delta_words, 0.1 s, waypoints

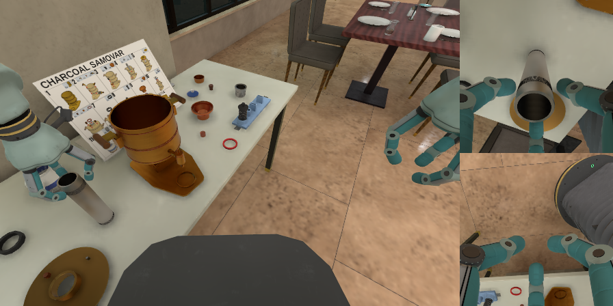R 303 262 215, 0 100 0, -92 0 -40, 31, tips 0 -23 147, 20 11 147, -21 12 147. L -356 381 264, -1 100 0, 91 1 40, 53, tips 0 34 146, 29 -17 146, -30 -17 146. Base. Camera 570, 0 74 67, 100 0 0

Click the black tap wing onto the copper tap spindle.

R right 0 open 1t500501500i500500500m500500500 L up 21 tipaway 0 open 1t500500500i502499500m500500500 B500500500
